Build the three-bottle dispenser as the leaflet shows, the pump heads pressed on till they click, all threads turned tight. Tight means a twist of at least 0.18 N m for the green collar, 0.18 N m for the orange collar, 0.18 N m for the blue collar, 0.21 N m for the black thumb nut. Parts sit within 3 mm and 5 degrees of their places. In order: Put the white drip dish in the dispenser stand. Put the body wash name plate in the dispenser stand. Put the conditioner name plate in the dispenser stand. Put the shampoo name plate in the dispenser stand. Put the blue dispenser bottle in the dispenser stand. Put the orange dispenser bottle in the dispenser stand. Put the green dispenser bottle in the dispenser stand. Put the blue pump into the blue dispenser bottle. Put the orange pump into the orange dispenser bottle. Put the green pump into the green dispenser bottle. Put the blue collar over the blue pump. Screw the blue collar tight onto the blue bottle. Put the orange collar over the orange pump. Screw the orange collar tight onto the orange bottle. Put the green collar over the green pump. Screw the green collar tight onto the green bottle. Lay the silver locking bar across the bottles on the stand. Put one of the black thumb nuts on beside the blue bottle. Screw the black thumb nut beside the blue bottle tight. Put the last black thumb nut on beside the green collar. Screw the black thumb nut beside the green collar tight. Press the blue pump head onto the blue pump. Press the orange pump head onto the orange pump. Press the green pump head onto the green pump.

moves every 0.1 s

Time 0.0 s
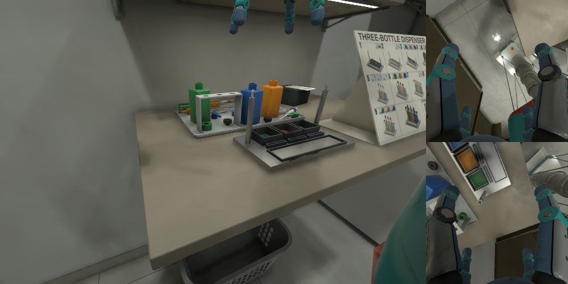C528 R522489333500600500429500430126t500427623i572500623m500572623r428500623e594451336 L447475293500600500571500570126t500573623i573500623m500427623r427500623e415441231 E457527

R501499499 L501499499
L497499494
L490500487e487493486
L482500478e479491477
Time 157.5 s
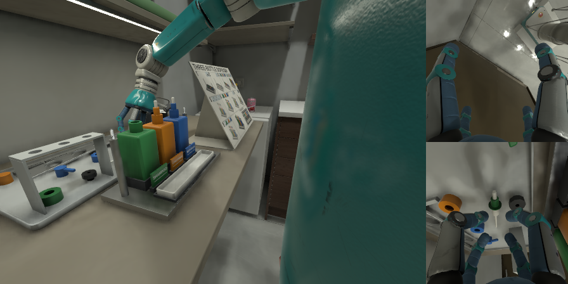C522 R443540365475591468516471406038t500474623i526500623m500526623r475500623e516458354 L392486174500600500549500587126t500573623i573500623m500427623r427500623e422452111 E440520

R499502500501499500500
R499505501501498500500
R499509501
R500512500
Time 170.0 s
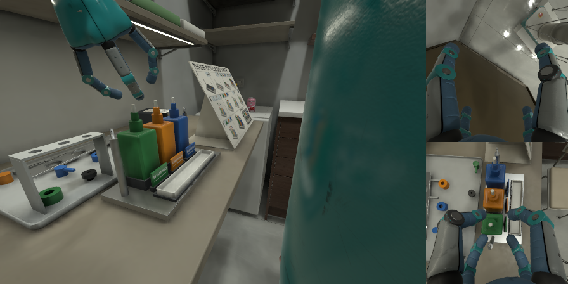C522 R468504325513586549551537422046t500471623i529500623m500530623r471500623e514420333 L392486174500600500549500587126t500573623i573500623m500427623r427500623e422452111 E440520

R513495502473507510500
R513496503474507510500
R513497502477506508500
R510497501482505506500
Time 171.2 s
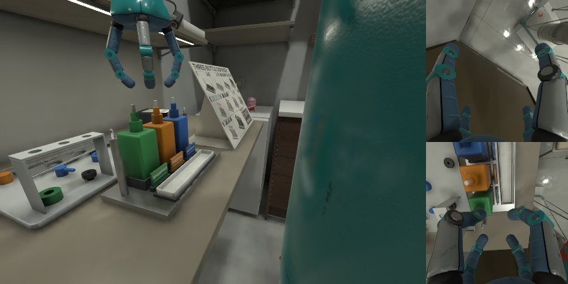C522 R474502325500600500536500407046t500471623i529500623m500530623r471500623e541431349 L392486174500600500549500587126t500573623i573500623m500427623r427500623e422452111 E440520

B501500509
B503500525
L501499499 B505500544
R499499499 L501499498 B506501557
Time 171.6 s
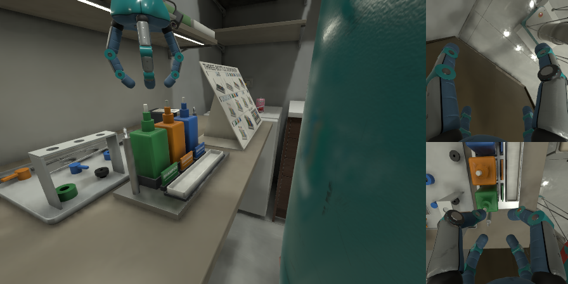C522 R474502325500600500536500407046t500471623i529500623m500530623r471500623e541431349 L393486174500600500549500587126t500573623i573500623m500427623r427500623e421452111 E440520

B507503564
B508504563
L500499499 B508506556
L500499500 B506507542
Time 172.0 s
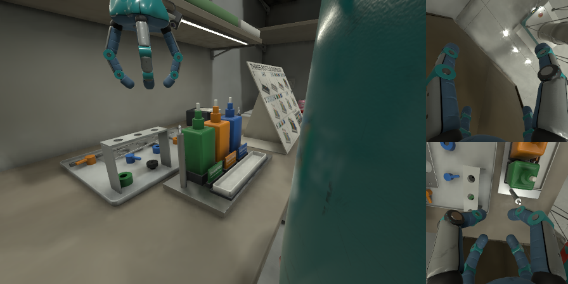C522 R474502325500600500536500407046t500471623i529500623m500530623r471500623e540431349 L393486174500600500549500587126t500573623i573500623m500427623r427500623e422452111 E440520

B503509524
B501510508
R504498500 L502498501
hold
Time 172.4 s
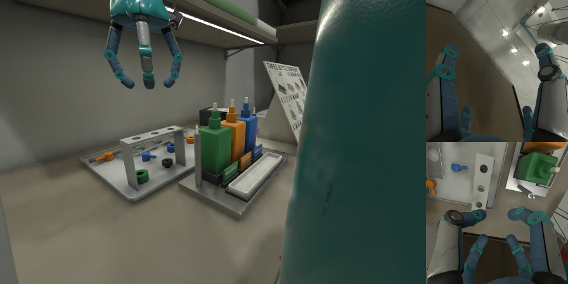C522 R474502325500600500535500407046t500471623i529500623m500530623r471500623e541431348 L393486174500600500549500587126t500573623i573500623m500427623r427500623e422452111 E440520

hold
hold
hold
L501498499
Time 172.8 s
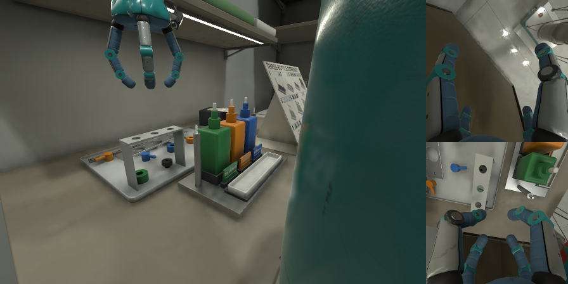C522 R474502325500600500536500407046t500471623i529500623m500530623r471500623e541431348 L393486174500600500549500587126t500573623i573500623m500427623r427500623e422452111 E440520

hold
hold
hold
R502504509502495502500t500494500i506500500m500505500r494500500 B500500500
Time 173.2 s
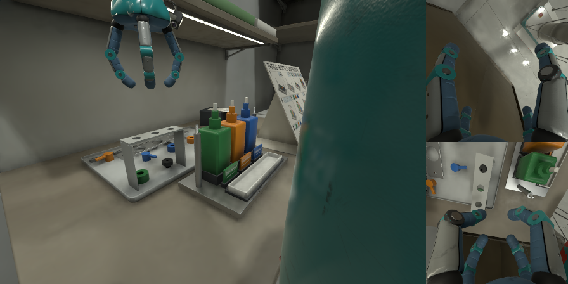C522 R474502325500600500536500407046t500471623i529500623m500530623r471500623e541431349 L392486174500600500549500587126t500573623i573500623m500427623r427500623e422452111 E440520

R503510519505490503500t500493500i507500500m500506500r493500500
R504516530507485505500
R504520538509480506500
R504525544510477507500
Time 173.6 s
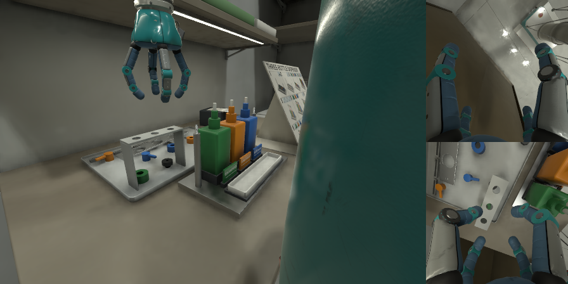C522 R475509338492599509555511417058t500464623i536500623m500535623r464500623e547436352 L392486174500600500549500587126t500573623i573500623m500427623r427500623e422452111 E440520

R504527546510476507500
R502529546509475505500
R499531544508474502500e504513505
R493534541503473497500e485508505
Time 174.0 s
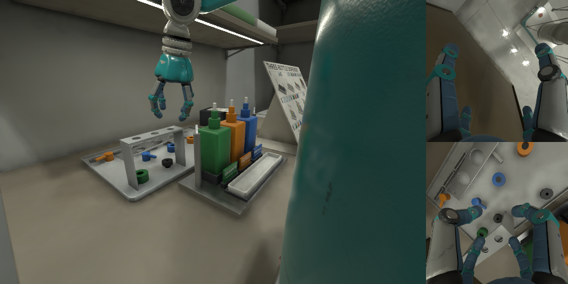C522 R474522357480597515580525445059t500464623i536500623m500536623r464500623e553444355 L392486174500600500549500587126t500573623i573500623m500427623r427500623e422452111 E440520

R488535538498472491500e468511507 L500499500
R486533532495474487500e456515507
R488529524493477485500
R491523514494483489500
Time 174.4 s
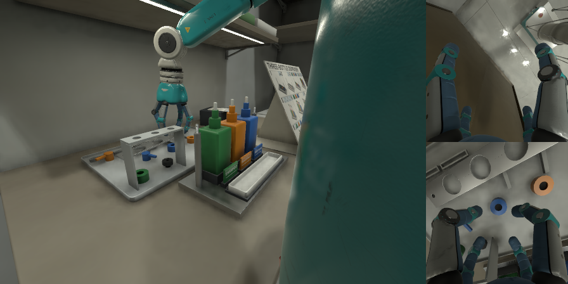C522 R469537371494600503597506478059t500464623i536500623m500536623r464500623e536450357 L392486174500600500549500587126t500573623i573500623m500427623r427500623e422451111 E440520

R496517506497489494500
R500509502499495497500
hold
hold
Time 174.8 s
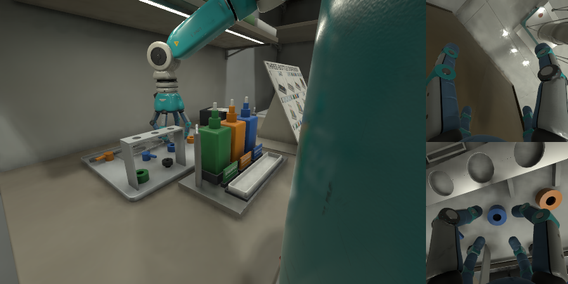C522 R468542373500600500599500488059t500464623i536500623m500536623r464500623e530454357 L392486174500600500549500587126t500573623i573500623m500427623r427500623e422451111 E440520

hold
R500505501t500504500i495500500m500496500r505500500
R500513502
R500515501t500504500i495500500m500496500r505500500
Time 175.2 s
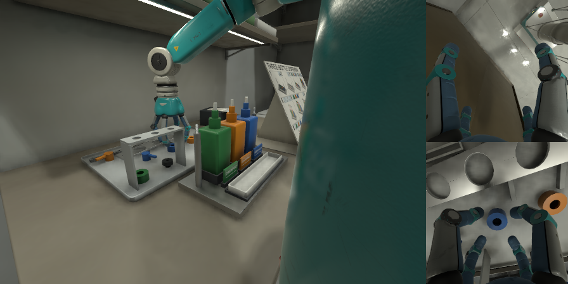C522 R467546373500600500599500488053t500467623i533500623m500533623r468500623e529455358 L392486174500600500549500587126t500573623i573500623m500427623r427500623e422451111 E440520

R500513500t500504500i495500500m500496500r505500500
R501510500t500504500i495500500m500496500r505500500
R501506500t500504500i495500500m500496500r505500500
R500502500t500504500i495500500m500496500r505500500
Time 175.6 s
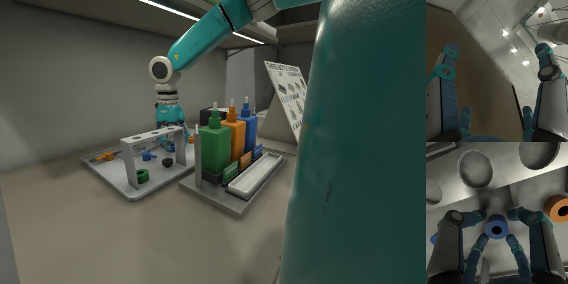C522 R467550373500600500599500487044t500472623i527500623m500529623r473500623e527458358 L392486174500600500549500587126t500573623i573500623m500427623r427500623e422452111 E440520

R500500499t500504500i495500500m500496500r505500500
Rt500504500i495500500m500496500r505500500
Rt500504500i495500500m500496500r505500500
Rt500504500i495500500m500496500r505500500
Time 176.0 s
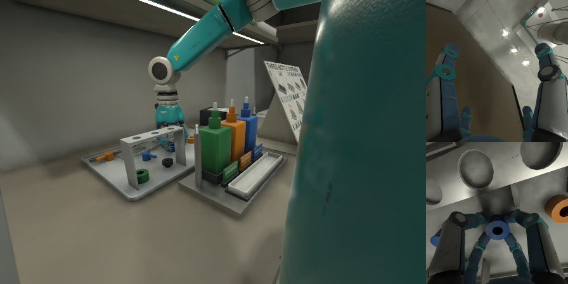C522 R467551373500600500599500487035t500476623i523500623m500525623r477500623e527458358 L392486174500600500549500587126t500573623i573500623m500427623r427500623e422451111 E440520

Rt500504500i499500500m500496500r501500500
Rt500504500m500501500
Rt500502500i500500499m500501500
R501499500t500507497i486500494m500487495r515500494
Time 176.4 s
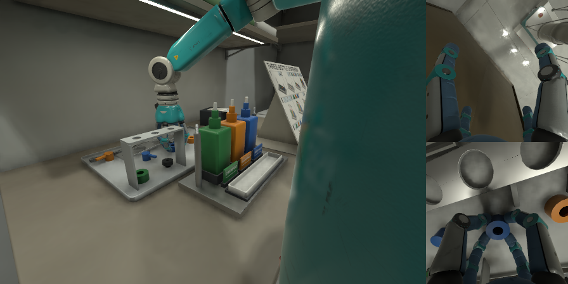C522 R467551373500600500599500487032t500479623i523500623m500525623r477500624e527458358 L392486174500600500549500587126t500573623i573500623m500427623r427500623e422451111 E440520

Rt500514492i474500486m500474487r526500486
R501497500500499500500t500520488i467500480m500467480r533500479
R502490499501496500500m500469482
R505482497501493501500i469500481m500470482r531500480
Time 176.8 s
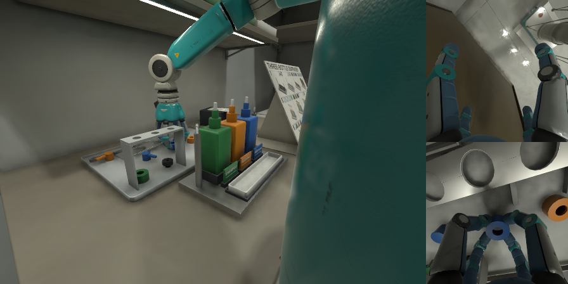C522 R468548373500600501600500492027t500481622i520500622m500522622r480500623e528457358 L392486174500600500549500587126t500573623i573500623m500427623r427500623e422451111 E440520

R515475495501485501500
R525471492502477501500
R532469489503473502500
R536468488502471502500
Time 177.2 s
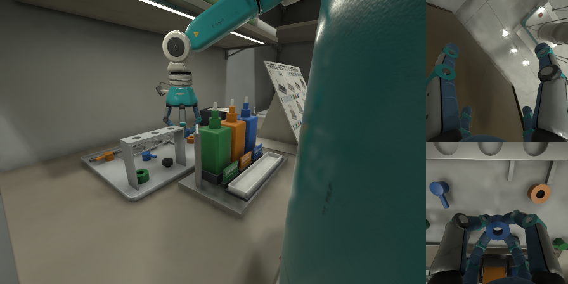C522 R479536370496600503597503526027t500481622i520500622m500522622r480500623e543451358 L392486174500600500549500587126t500573623i573500623m500427623r427500623e422452111 E440520

R537469488502472500500
R538469488502473500500
R538468488500472499500
R537467489499472498500
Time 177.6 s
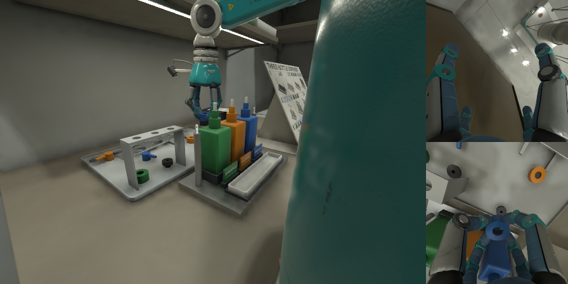C522 R495522365495600504577502563027t500481622i520500622m500522622r480500623e565449354 L392486174500600500549500587126t500573623i573500623m500427623r427500623e421452111 E440520

R536466491499472498500
R535466491499472497500
R536467491499471496500
R536470491499470497500
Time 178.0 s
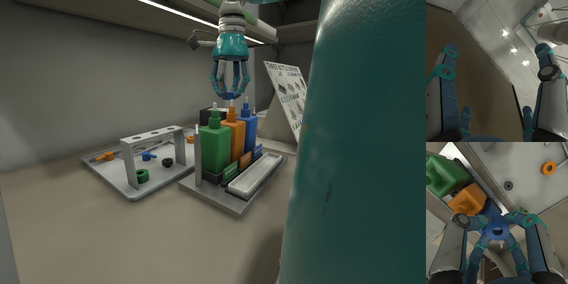C522 R511508362498600501544500590027t500481622i520500622m500522622r480500623e582453348 L392486174500600500549500587126t500573623i573500623m500427623r427500623e422452111 E440520

R532479493499471497500e524514488
R527488495499473497500
R516500497499481498500
R508508498499490498500
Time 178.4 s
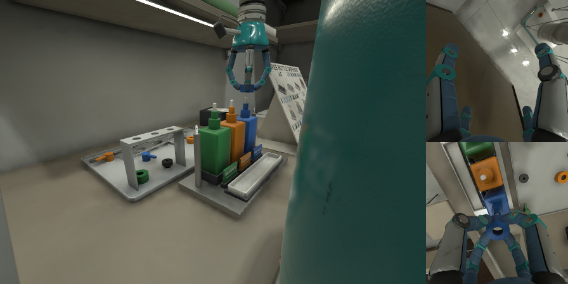C522 R520506360501600500512500599027t500481622i520500622m500522622r480500623e591458344 L392486174500600500549500587126t500573623i573500623m500427623r427500623e421452111 E440520

R502507499
hold
hold
Ri470501482r531501481
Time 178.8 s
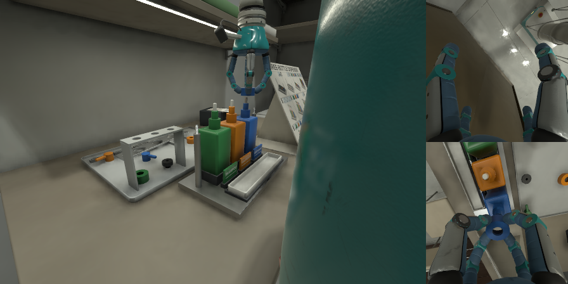C522 R521507360502600500510500599027t500481622i520500622m500522622r480500623e591458343 L392486174500600500549500587126t500573623i573500623m500427623r427500623e422452111 E440520

hold
R499500500i470501482r531501481
R498501500501501501500i470501482r531501481
R499502500i470501482r531501481
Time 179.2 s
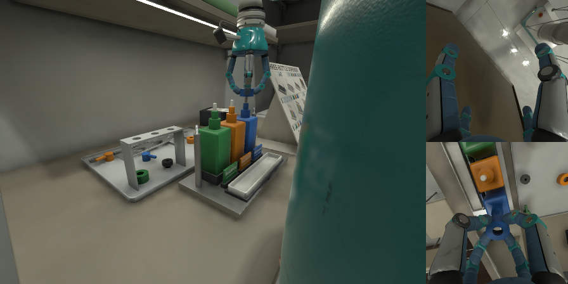C522 R520508360501600501511499599027t500481622i520500622m500522622r480500623e591458344 L392486174500600500549500587126t500573623i573500623m500427623r427500623e422452111 E440520

R500504499500500501500i470501482r531501481
R500505499i470501482r531501481
R500504500i470501482r531501481
R500504500i470501482r531501481
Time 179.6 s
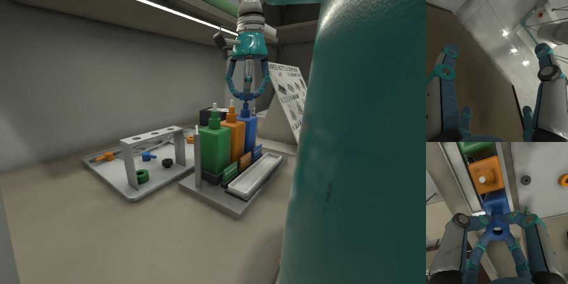C522 R520510360500600500511500599027t500481622i520500622m500522622r480500623e591458343 L392486174500600500549500587126t500573623i573500623m500427623r427500623e422452111 E440520

R501504500i470502482r531502481
R501504500i470502482r531502481
R501505500i470502482r531502481
R500505499i470502482r531502481
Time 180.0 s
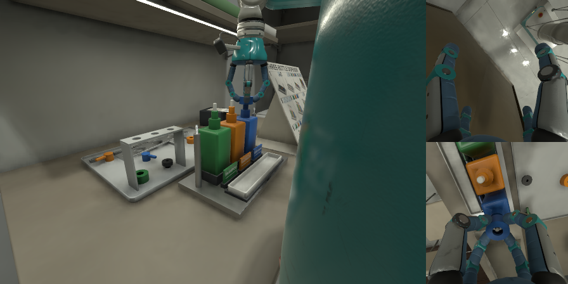C522 R520513360500600500511500599027t500481622i520500622m500522622r480500623e591458343 L392486174500600500549500587126t500573623i573500623m500427623r427500623e422452111 E440520

R500505499i470502482r531502481
R500504500i470502482r531502481
R501504500i470502482m500470481r531502481
R501504500i470502482r531502481
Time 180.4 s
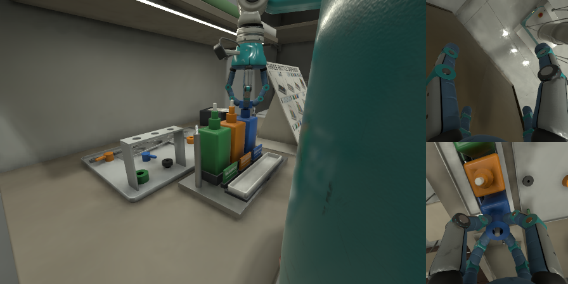C522 R520515360500600500511500599027t500481622i520500622m500522622r480500623e591458343 L392486174500600500549500587126t500573623i573500623m500427623r427500623e422452111 E440520

R500504500i470502482r531502481
R500505500i470502482r531502481
R501504500i470502482r531502481
R501502499i470502482r531502481
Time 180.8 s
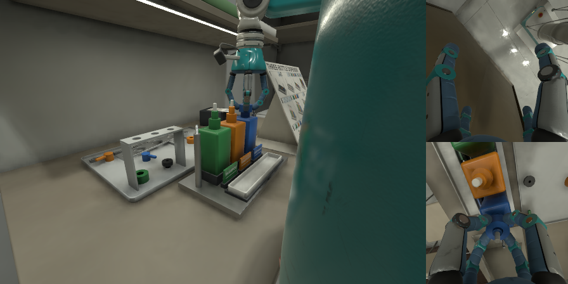C522 R520517360500600500511500599027t500481622i520500622m500522622r480500623e591458343 L392486174500600500549500587126t500573623i573500623m500427623r427500623e422452111 E440520

Ri470502482r531502481
Ri470502482r531502480
Ri470502482r531502480
Rt500517491i472502484m500472483r529502483
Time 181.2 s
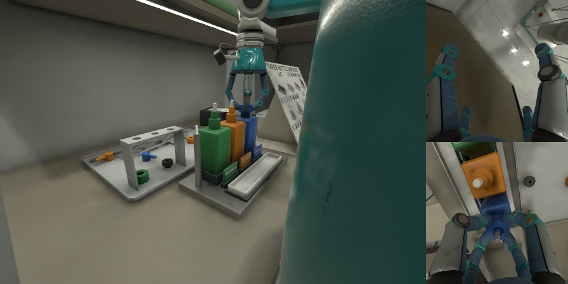C522 R520517360500600500511500599027t500481622i520500622m500522622r480500623e591458343 L392486174500600500549500587126t500573623i573500623m500427623r427500623e422452111 E440520

R500499500500501500500t500515492i475502487m500474486r526502485
R500499500500502500500t500513493i477502488m500476487r524502487
R500500500500504500500t500512494i478503490m500478489r523503488
R500500500500509500500i479503490m500479489r521503489
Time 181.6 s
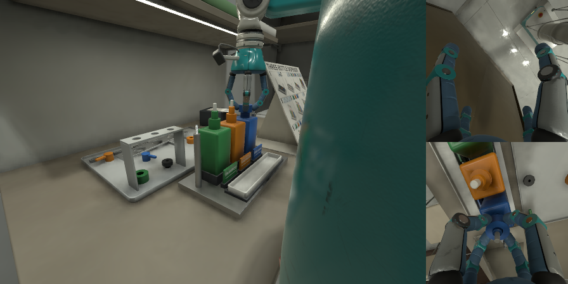C522 R520517360500600500516500599028t500481622i521500623m500522622r480500623e591458343 L392486174500600500549500587126t500573623i573500623m500427623r427500623e422452111 E440520

R500500500500526500500t500511495i480503491m500480490r521503490e499502501
R500500500500544499500i481503491r520503490
R500500501500552499500i481503491m500481491r520503490
R500500501500554499500t500511495i481503492r519503491
